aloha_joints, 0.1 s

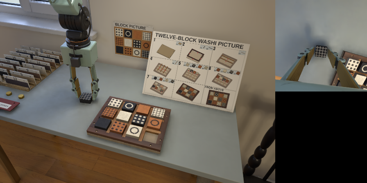R joints -7 50 99 0 32 -1, 833 100 40, -1 0 -100, 14 -99 0, 64. Torso joints 143. Camera 193 -326 614, 77 22 -60, 30 -96 3
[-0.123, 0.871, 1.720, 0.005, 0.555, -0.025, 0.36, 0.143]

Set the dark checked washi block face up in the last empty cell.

[-0.126, 0.870, 1.725, -0.008, 0.547, -0.011, 0.14, 0.143]
